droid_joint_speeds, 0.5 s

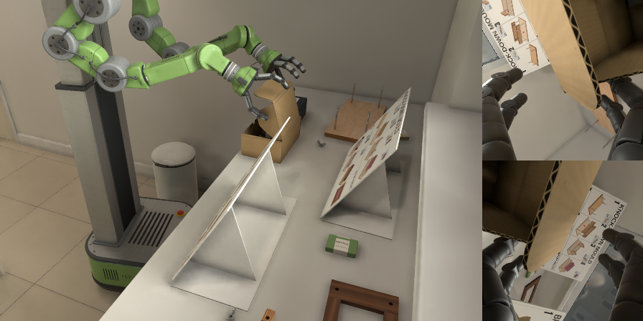R joints -9 -47 87 68 0 -58 12, 609 -167 218, 86 -7 -50, 50 31 81, 101, tips 18 -59 146, 18 58 147, -18 57 146, -18 -57 146. L joints -14 -12 51 78 30 -69 -13, 657 16 216, 79 -36 -50, -29 51 -81, 101, tips 19 59 146, 18 -58 146, -18 -57 146, -18 57 146. Torso joints 719. Base. Camera 707 -1332 723, -15 84 -53, 98 17 0

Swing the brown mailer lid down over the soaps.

[0.00, 0.08, -0.16, -0.01, -0.05, 0.09, 0.01, 0.22, 0.000, 0.003, -0.001, 0.000, 0.000, 0.000, 0.000, 0.000, 0.000, 0.000, 0.000, 0.000, -0.01, -0.05, 0.01, -0.11, -0.04, 0.17, -0.08, 0.23, -0.001, -0.004, 0.000, 0.000, 0.000, 0.000, 0.000, 0.000, 0.000, 0.000, 0.000, 0.000, -0.009, 0.000, 0.000, 0.000]
